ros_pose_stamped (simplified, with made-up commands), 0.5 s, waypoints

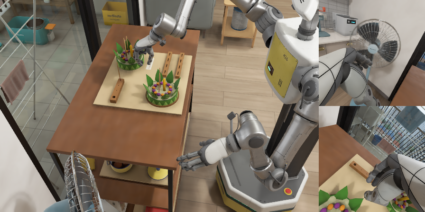R 702 -220 220, -3 1 -100, 97 -24 -4, 19, tips 16 33 134, 26 68 136, 7 68 135, -10 43 71. L 601 341 228, 50 -53 -68, -78 -62 -9, 104, tips 9 10 133, 25 -112 135, 6 -113 135, -11 -113 131. Camera 793 961 1155, -9 -68 -73, -99 16 -3
right_pose: {position: {x: 0.7022, y: -0.2199, z: 0.2197}, orientation: {x: -0.789, y: -0.614, z: 0.009, w: 0.016}}
right_gripper: {position: 0.0193}
right_thumb: {thumb_x: 0.0156, thumb_y: 0.0329, thumb_z: 0.1344}
right_index: {index_x: 0.0256, index_y: 0.0684, index_z: 0.1355}
right_middle: {middle_x: 0.0072, middle_y: 0.0684, middle_z: 0.1352}
right_ring: {ring_x: -0.0104, ring_y: 0.0431, ring_z: 0.0710}
left_pose: {position: {x: 0.6006, y: 0.3414, z: 0.2282}, orientation: {x: 0.818, y: -0.414, z: 0.376, w: 0.136}}
left_gripper: {position: 0.1037}
left_thumb: {thumb_x: 0.0088, thumb_y: 0.0099, thumb_z: 0.1331}
left_index: {index_x: 0.0249, index_y: -0.1124, index_z: 0.1349}
left_middle: {middle_x: 0.0065, middle_y: -0.1127, middle_z: 0.1353}
left_ring: {ring_x: -0.0114, ring_y: -0.1132, ring_z: 0.1313}

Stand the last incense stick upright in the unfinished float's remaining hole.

right_pose: {position: {x: 0.8374, y: -0.3210, z: 0.1953}, orientation: {x: -0.882, y: -0.470, z: -0.003, w: -0.002}}
right_gripper: {position: 0.0196}
right_thumb: {thumb_x: 0.0160, thumb_y: 0.0331, thumb_z: 0.1344}
right_index: {index_x: 0.0256, index_y: 0.0683, index_z: 0.1355}
right_middle: {middle_x: 0.0072, middle_y: 0.0686, middle_z: 0.1352}
right_ring: {ring_x: -0.0104, ring_y: 0.0431, ring_z: 0.0711}
left_pose: {position: {x: 0.6008, y: 0.3412, z: 0.2282}, orientation: {x: 0.817, y: -0.415, z: 0.376, w: 0.136}}
